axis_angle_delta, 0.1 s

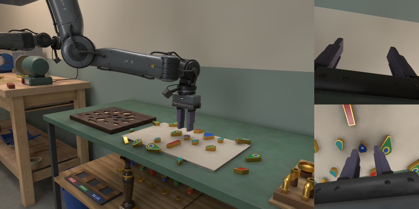R 388 -490 56, 0 0 -100, 4 100 0, 32. L 414 246 339, 98 -3 -17, 4 100 4, 94. Base. Camera -305 -985 323, 72 66 -21, 68 -74 1

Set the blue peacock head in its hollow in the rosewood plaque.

right position: 0.0 -0.8 -0.2; rotation: -0.89 -0.06 -0.44 0.4
left position: 0.0 0.0 0.0
base: 0.0 0.0 0.0
